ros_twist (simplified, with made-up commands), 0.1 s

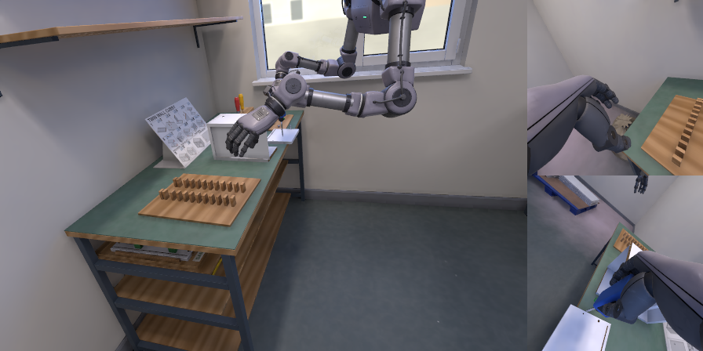R 398 -269 1011, 2 -1 -100, 35 94 -1, 35, tips 15 20 124, 22 69 125, 5 70 125, -13 67 122, -32 64 110. L 541 432 1095, 42 -13 -90, -71 -66 -24, 65, tips 15 -6 124, 24 -87 125, 5 -87 125, -14 -86 122, -36 -87 109. Base. Camera 426 1240 1417, 7 -88 -47, -99 -2 -11

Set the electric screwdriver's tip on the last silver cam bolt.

right_twist: {linear: {x: 0.000, y: 0.000, z: 0.020}, angular: {x: 0.00, y: 0.00, z: 0.00}}
right_gripper: {position: 0.020}
right_thumb: {thumb_x: 0.000, thumb_y: 0.000, thumb_z: 0.000}
right_index: {index_x: 0.000, index_y: 0.000, index_z: 0.000}
right_middle: {middle_x: 0.000, middle_y: 0.000, middle_z: 0.000}
right_ring: {ring_x: 0.000, ring_y: 0.000, ring_z: 0.000}
right_little: {little_x: 0.000, little_y: 0.000, little_z: 0.000}
left_twist: {linear: {x: 0.000, y: 0.000, z: 0.000}, angular: {x: 0.00, y: 0.00, z: 0.00}}
left_gripper: {position: 0.065}
left_thumb: {thumb_x: 0.000, thumb_y: 0.000, thumb_z: 0.000}
left_index: {index_x: 0.000, index_y: 0.000, index_z: 0.000}
left_middle: {middle_x: 0.000, middle_y: 0.000, middle_z: 0.000}
left_ring: {ring_x: 0.000, ring_y: 0.000, ring_z: 0.000}
left_little: {little_x: 0.000, little_y: 0.000, little_z: 0.000}
cmd_vel: {linear: {x: 0.000, y: 0.000}, angular: {z: 0.00}}
